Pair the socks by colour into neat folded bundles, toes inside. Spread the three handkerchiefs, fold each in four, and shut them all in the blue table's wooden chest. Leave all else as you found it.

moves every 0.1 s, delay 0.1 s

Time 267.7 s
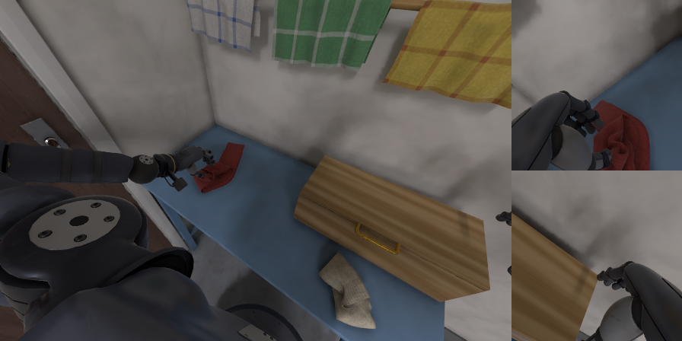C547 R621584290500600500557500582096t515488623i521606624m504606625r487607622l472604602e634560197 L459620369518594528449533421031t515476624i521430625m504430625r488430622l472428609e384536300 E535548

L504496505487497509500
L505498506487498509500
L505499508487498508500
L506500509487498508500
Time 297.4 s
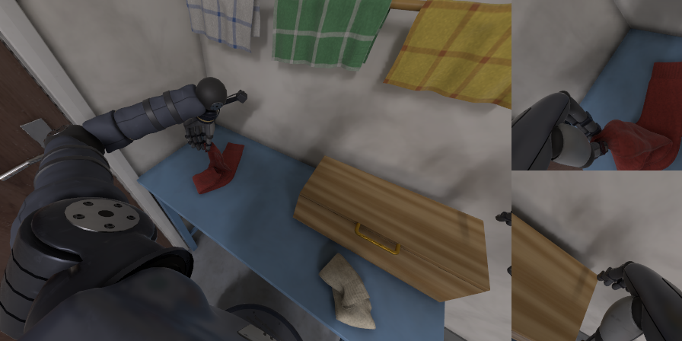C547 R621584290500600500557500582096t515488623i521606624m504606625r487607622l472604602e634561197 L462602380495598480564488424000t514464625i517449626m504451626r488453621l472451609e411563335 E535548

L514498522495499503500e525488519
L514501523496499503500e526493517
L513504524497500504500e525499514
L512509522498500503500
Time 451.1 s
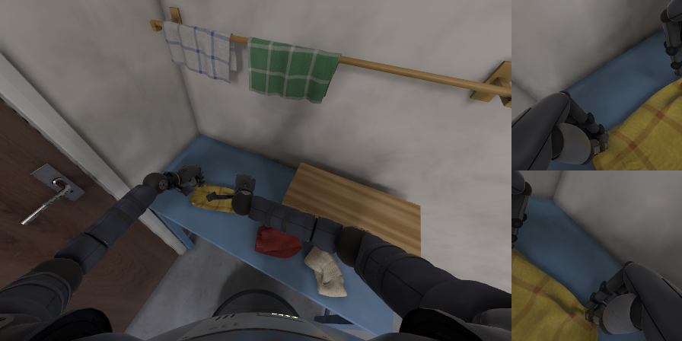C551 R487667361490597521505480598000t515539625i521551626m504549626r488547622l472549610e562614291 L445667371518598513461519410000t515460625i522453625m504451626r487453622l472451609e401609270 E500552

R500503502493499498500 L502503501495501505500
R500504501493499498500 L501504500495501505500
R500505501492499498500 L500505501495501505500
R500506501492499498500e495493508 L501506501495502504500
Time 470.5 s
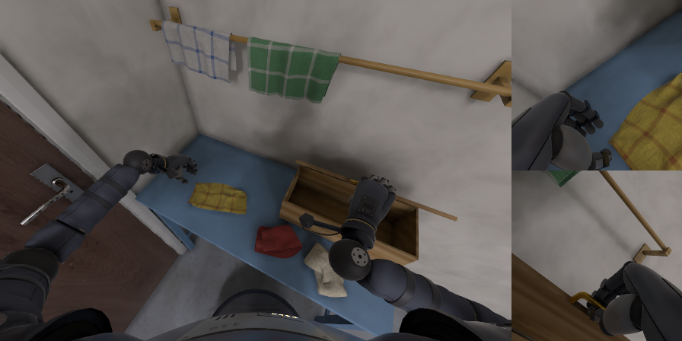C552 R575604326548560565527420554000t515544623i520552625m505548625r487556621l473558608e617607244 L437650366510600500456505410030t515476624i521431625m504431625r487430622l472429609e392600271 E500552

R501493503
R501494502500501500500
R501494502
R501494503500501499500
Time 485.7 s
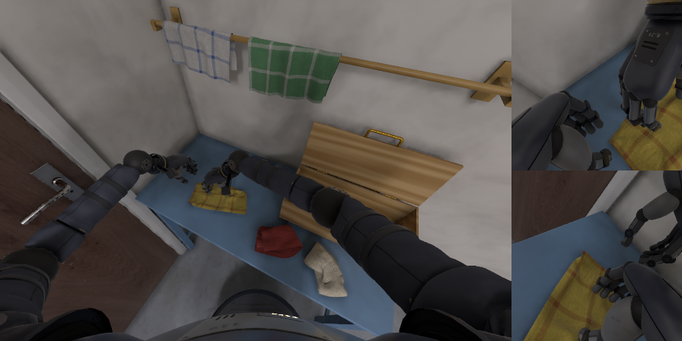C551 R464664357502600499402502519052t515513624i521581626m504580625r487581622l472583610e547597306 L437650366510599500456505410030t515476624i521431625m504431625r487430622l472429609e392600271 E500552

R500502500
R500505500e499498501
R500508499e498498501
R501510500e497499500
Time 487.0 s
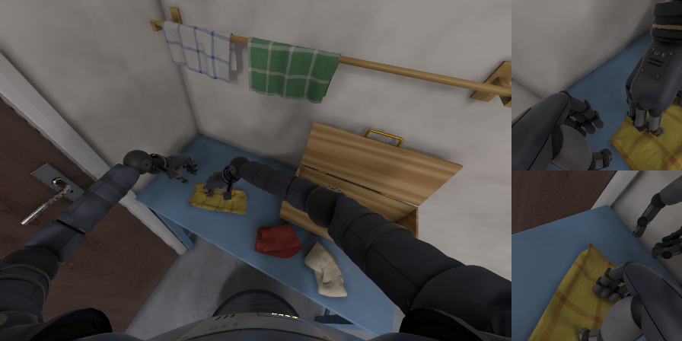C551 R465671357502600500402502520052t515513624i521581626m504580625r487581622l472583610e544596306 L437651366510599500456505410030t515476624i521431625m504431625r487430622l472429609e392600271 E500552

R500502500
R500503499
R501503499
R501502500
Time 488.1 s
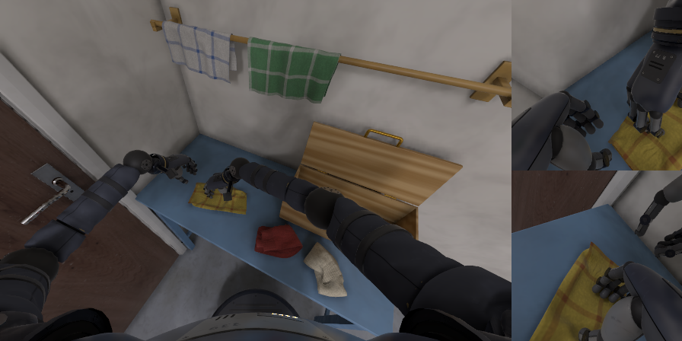C551 R464673357501600500402501520052t515513624i521580625m504580625r487581622l472583610e543596306 L437651366510599500456505410030t515476624i521431625m504431625r487430622l472429609e392600271 E500552

R501502500t500512500i500488500r500488500l500490500
Rt500503500i500498500m500499500r500495500
Rt501508498i500496499m500499499r500495500l500493500
R501503500t501513497i500493498m500497499r500496500l500494500
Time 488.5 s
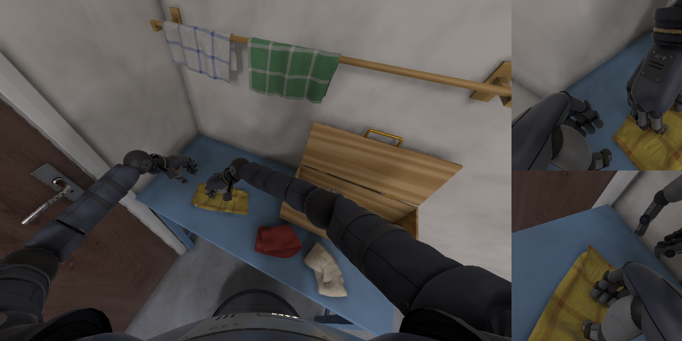C551 R464673357501600500402501520033t515523624i521571625m504571625r487570622l472573610e543596306 L437650367510599500456505410030t515476624i521431625m504431625r487430622l472429609e392600271 E500552

Rt501514497i500492498
hold
R500500500500500500500t499492502i500502501m500500501r500502500l500502500
Rt499494502m500501501r500498500l500498500
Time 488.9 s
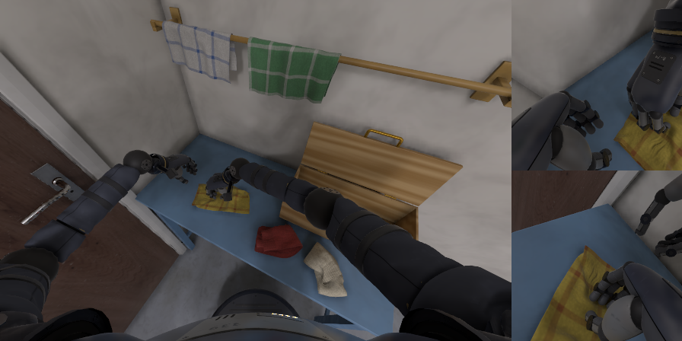C551 R465673357501600500402501520013t516537621i521564623m504567624r487566622l472568610e543596305 L437651366510599500456505410030t515476624i521431625m504431625r487430622l472429609e392600271 E500552

Rt500501500i500500501m500499500
Rt501511497i500496499m500498499
Ri500495499r500498500
Rt499491502i500503501m500501501r500501500l500501500
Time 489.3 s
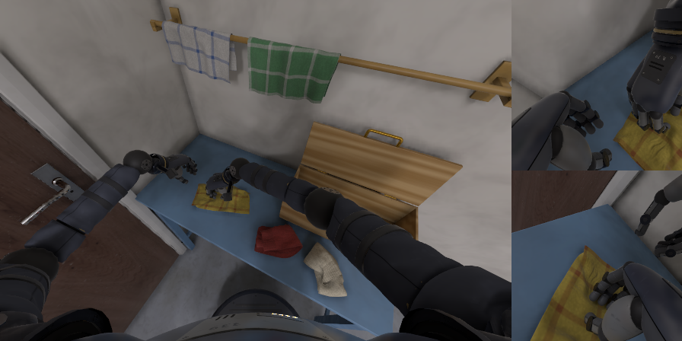C551 R464673357501600500402501520011t516538621i521563624m504566624r487564622l472566610e543596305 L437650366510599500456505410030t515476624i521431625m504431625r487430622l472429609e392600271 E500552

Ri500506502r500504500l500504500
R500499500t499485503i500511502m500505502r500508500l500507500
R500497500t500484501i500519501m500515501r500511500l500513500
R500494500t500485500i500522499m500515500r500511500l500514499
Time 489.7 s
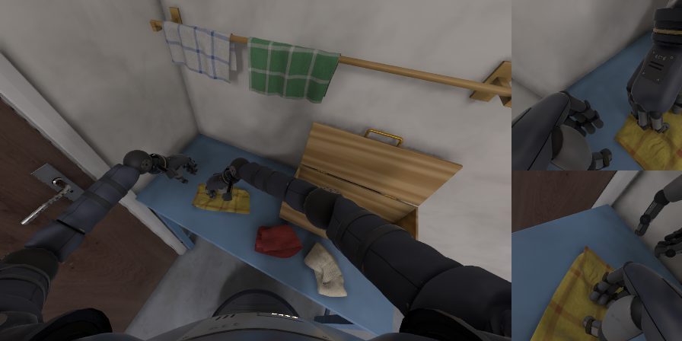C551 R464672357501600500402501520028t515526624i521570626m504569625r487569622l472571610e543596306 L437650367510600500456505410030t515476624i521431625m504431625r487430622l472429609e392600271 E500552

R501491500t500489500i500512499m500510499r500511500l500510499e509494507
R503490499i500501500m500503500e511492508
R505492499500499501500i500496500
R506495498500498502500
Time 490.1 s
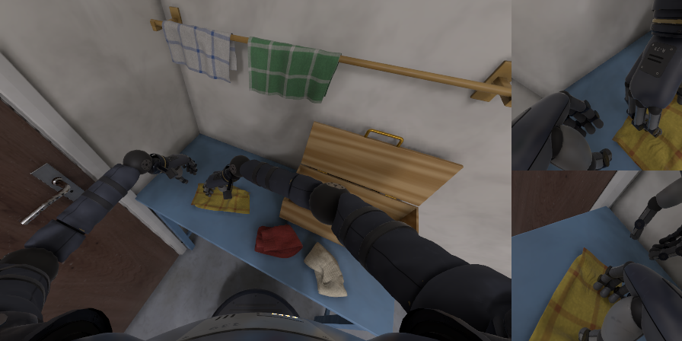C551 R465669357501600500402501520055t515513624i521585625m504582625r487581622l472583609e546594308 L437650366510599500456505410030t515476624i521431625m504431625r487430622l472429609e392600271 E500552

R507497498501497502500i500498500
R508500499501497502500e511500502
R505502499e505498503
R502502500e500498503
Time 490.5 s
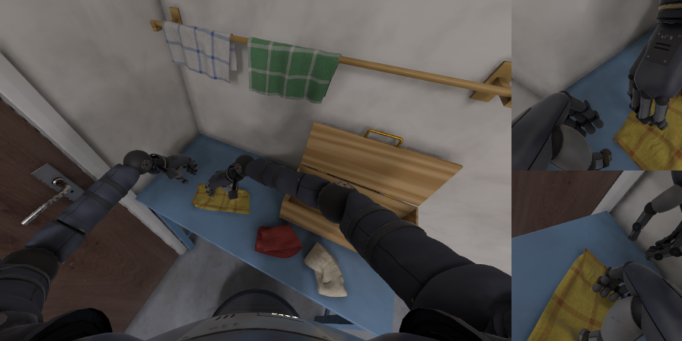C551 R468668356498600501401498516054t515512624i521581625m504582626r487582622l472583609e552594309 L437651366510599500456505410030t515476624i521431625m504431625r487430622l472429609e392600271 E500552

R499501500500499500500e498498501
R499500500
hold
hold
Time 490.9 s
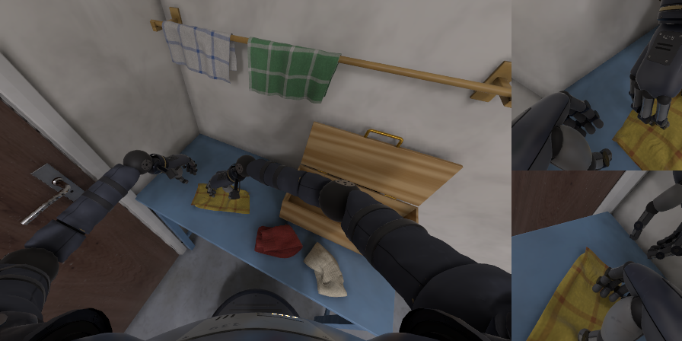C551 R468669356498600501401498515054t515512624i521581625m504582626r487582622l472583609e552594309 L437651366510599500456505410030t515476624i521431625m504431625r487430622l472429609e392600271 E500552

R501503500
R500506500499501500500
R500508499
R500507499
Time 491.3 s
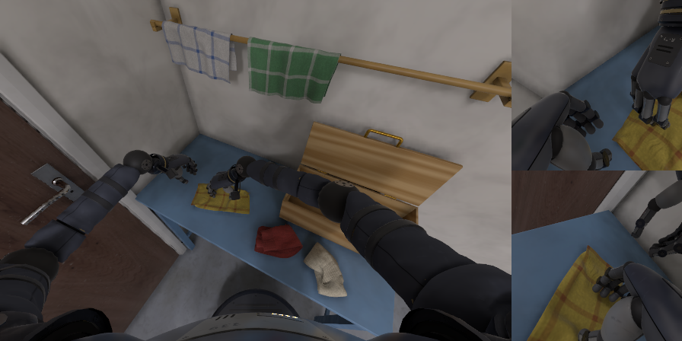C551 R468670356498600500401498515054t515512624i521581625m504582626r487582622l472583609e550594308 L437651366510600500456505410030t515476624i521431625m504431625r487430622l472429609e392600271 E500552

R500504499
hold
R501500500
hold
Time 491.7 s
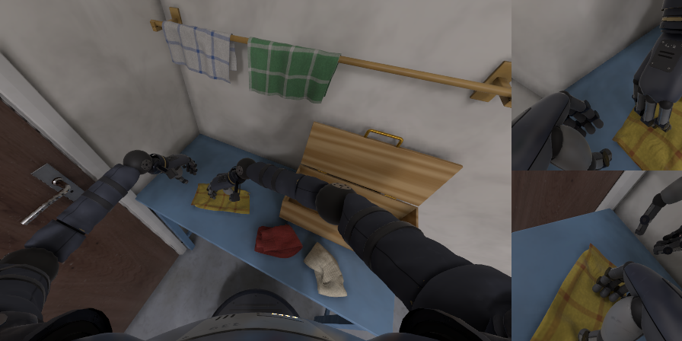C551 R468672356498600500401498516054t515512624i521581625m504582626r487582622l472583609e550595308 L437651366510599500456505410030t515476624i521431625m504431625r487430622l472429609e392600271 E500552

R500501500
R500502500
R500503500
R500503500
R500504500
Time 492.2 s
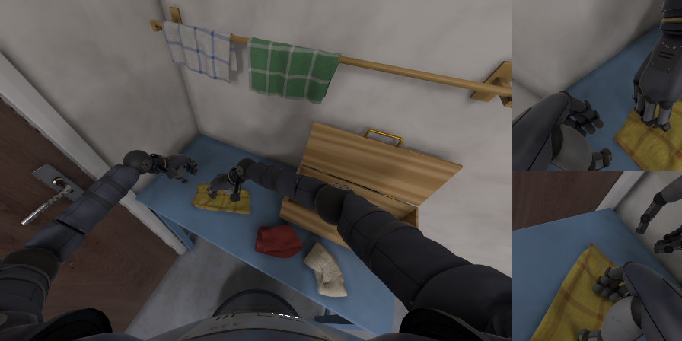C551 R468673356498600500401498516055t515512624i521581625m504582626r487582622l472583609e549595308 L437651367510600500456505410030t515476624i521431625m504431625r487430622l472429609e392600272 E500552

Rt500501500
hold
Rt500502500
R501503499500500500500t500503500
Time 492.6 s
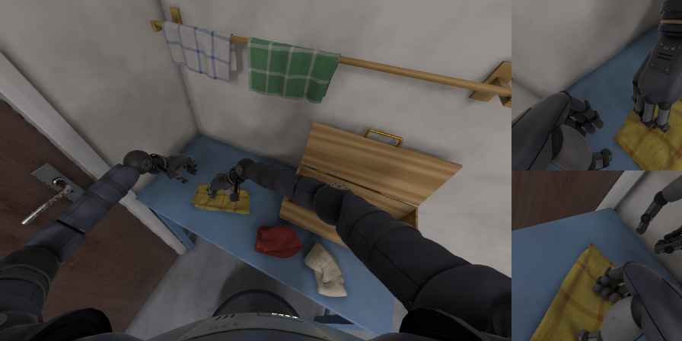C551 R468673356499600500401499516055t515511624i521581625m504581625r487582622l472583609e548595308 L437651367510600500456505410030t515476624i521431625m504431625r487430622l472429609e392600272 E500552

hold
hold
Rt501503501
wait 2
Rt501503500
Rt501503500
hold
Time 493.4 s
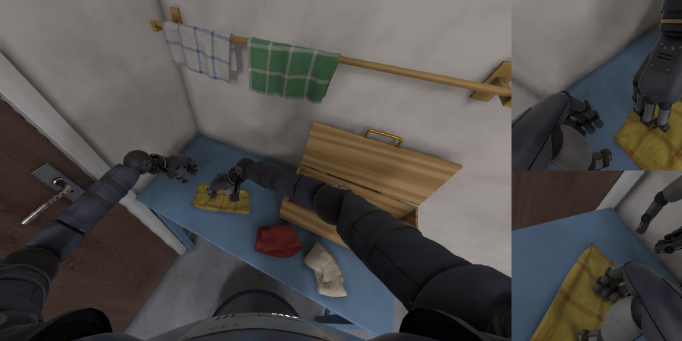C551 R468673356499600500401499516054t515512625i521581625m504582626r487582622l472583609e548595308 L437650367510600500456505410030t515476624i521431625m504431625r487430622l472429609e392600272 E500552

Rt501504500
hold
hold
R500503500500500500500
R500503500500500499500t501504499
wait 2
R502503499m499500500
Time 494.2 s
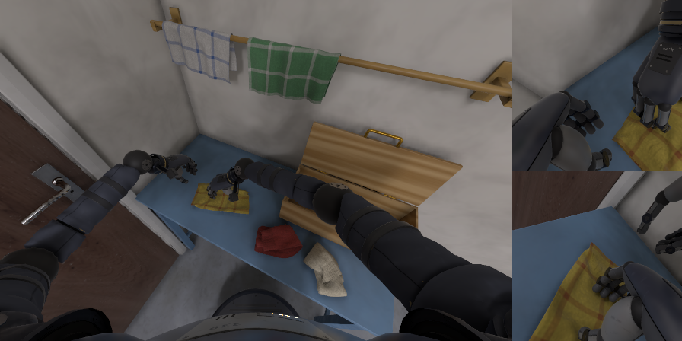C551 R468673356500600500401500516051t516515624i521581625m504581625r487582622l472583609e548595308 L437651367510599500456505410030t515476624i521431625m504431625r487430622l472429609e392600271 E500552

Rt500499500
R501504500
R501504500t500498500
Rt500498500
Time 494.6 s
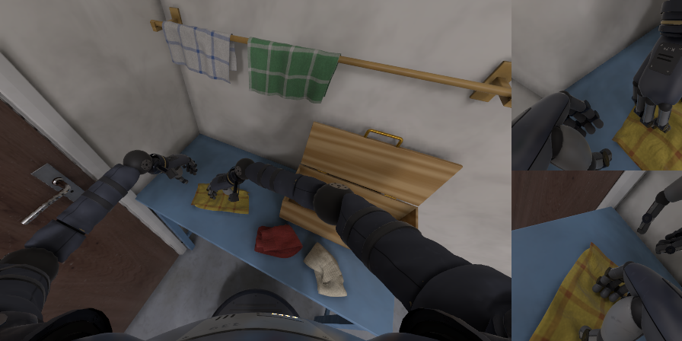C551 R468673356500600500401500516051t515515624i521581625m504581625r487582622l472583609e548595308 L437650367510600500456505410030t515476624i521431625m504431625r487430622l472429609e392600272 E500552

Rt500498501
Rt500497501
Rm500501501
Rt500496501
hold
R503505500t500496500m501502500
hold
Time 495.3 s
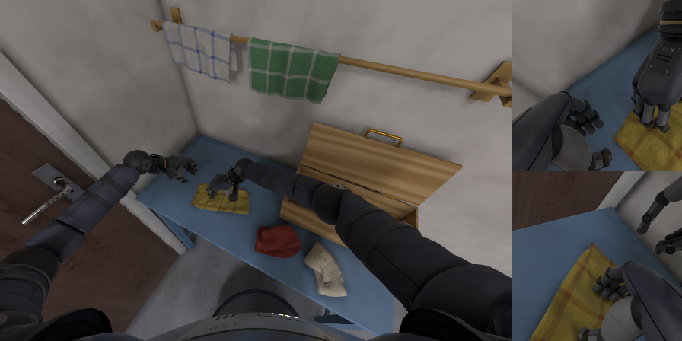C551 R468673356500600500401500516053t515513625i521581625m504581625r487582622l472583609e548595308 L437650367510599500456505410030t515476624i521431625m504431625r487430622l472429609e392600272 E500552

Rt500496500
R502506499m500502501
hold
hold
Rt500497500
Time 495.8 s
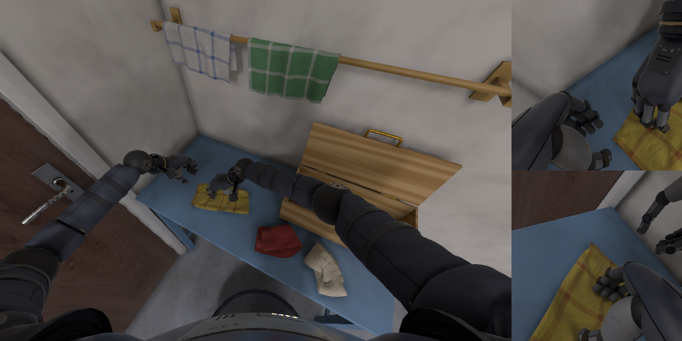C551 R468673356500600500401500516054t515512625i521581625m504581625r487582622l472583609e548595308 L437650367510600500456505410030t515476624i521431625m504431625r487430622l472429609e392600272 E500552

hold
Rt500501500i500497500m500498500r500497500l500495500
Rt500504500i500495500m500495500r500495500l500494500
Rt500505500i500495500r500495500l500494500
R503505500i500495500m500495500r500495500l500494500
Ri500495500m500495500r500495500l500494500
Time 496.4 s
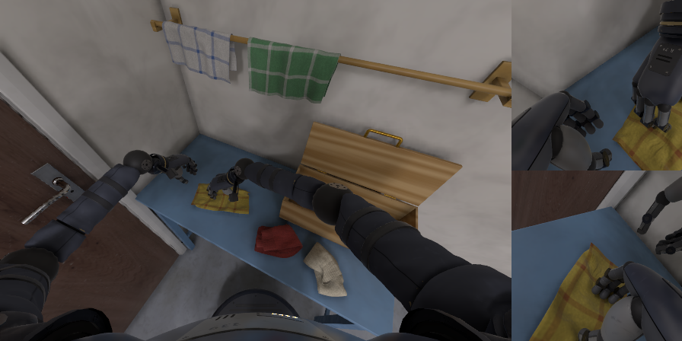C551 R468673356500600500401500516049t515513624i521577625m504577625r487577622l472577609e548595308 L437650367510600500456505410030t515476624i521431625m504431625r487430622l472429609e392600272 E500552

R502505500500500501500t500505500i500495500m500495500r500494500l500494500
Rt500505500i500495500m500496500r500494500l500494500
R502506499t500506500i500495500m500496500r500494500l500495500
Ri500495500m500496500r500494500l500495500
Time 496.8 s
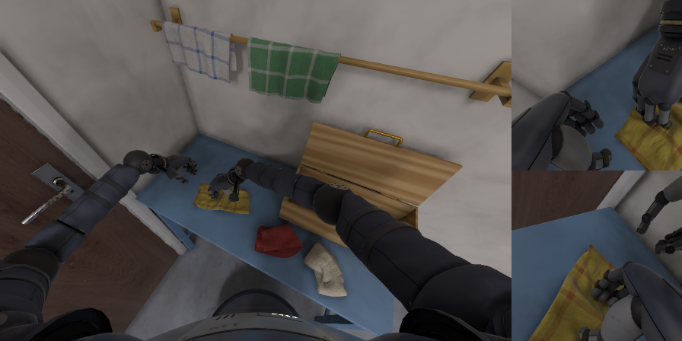C551 R468673356500600500401499516042t515514624i521571625m504572625r487570622l472569609e548595308 L437650367510600500456505410030t515476624i521431625m504431625r487430622l472429609e392600272 E500552

R501505500t500506500i500495500m500496500r500494500l500495500
Rt500507500i500495500m500496500r500494500l500495500
Rt500507500i500495500m500496500r500494500l500495500
Rt500508500i500495500m500496500r500494500l500495500
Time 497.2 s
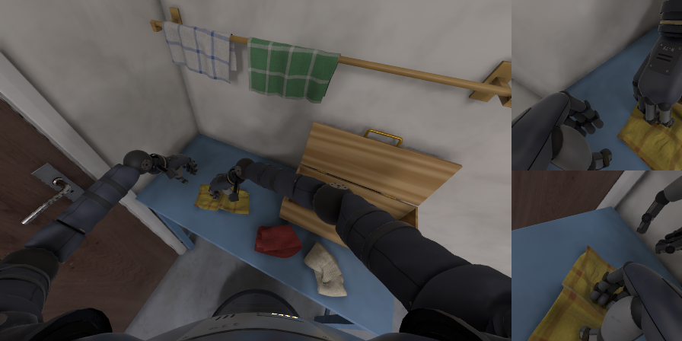C551 R468673356500600500401500516035t515516625i521565625m504567625r487562622l472563609e548595308 L437650367510600500456505410030t515476624i521431625m504431625r487430622l472429609e392600272 E500552

Rt500508500i500495500m500496500r500494500l500495500
Rt500509499i500495500m500496500r500494500l500495500
R501506499t501504499i500495500m500496500r500494500l500495500
Ri500494500m500495501r500494499l500495500
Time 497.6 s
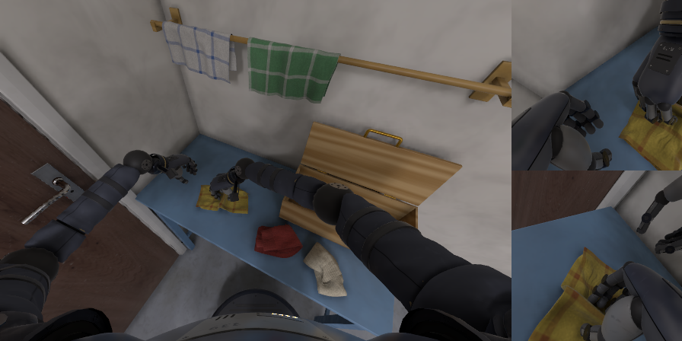C551 R468673356500600500401500516024t514521625i521559626m504562625r487555622l472557609e548595308 L437650367510600500456505410030t515476624i521431625m504431625r487430622l472429609e392600272 E500552

Ri500494500m500495500r500494499l500495500
Ri500494500m500495500r500495500l500495500
Ri500494499m500495499
Ri500493499m500495500
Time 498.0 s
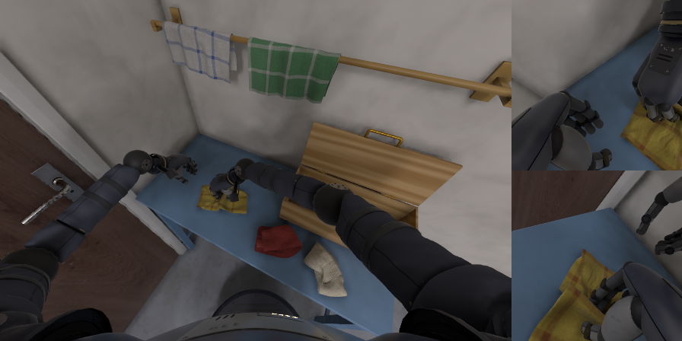C551 R468673356499600500401499516017t515522624i521553626m504556625r487548622l472551609e548595308 L437650367510599500456505410030t515476624i521431625m504431625r487430622l472429609e392600272 E500552

Rm500495500
Rm500496500
Rm500496501
Rt501506500m500501500
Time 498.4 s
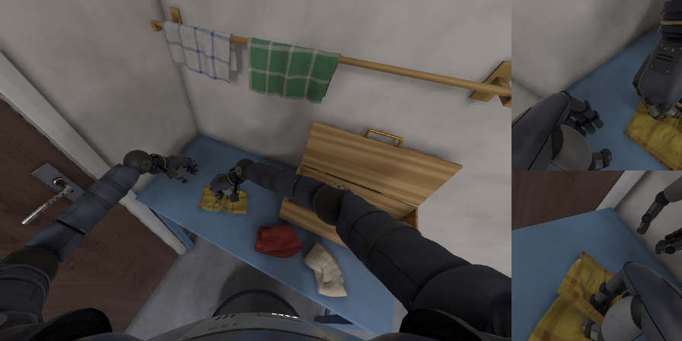C551 R468673356499600500401499516010t515523624i521547624m504549625r487547622l472549609e548595308 L437650367510600500456505410030t515476624i521431625m504431625r487430622l472429609e392600272 E500552

Rt501514498i499496499m500499499
Rt502522495i499492497m500498498
R501505500t502522494i499490496m500495498
Rt502518495m500495498
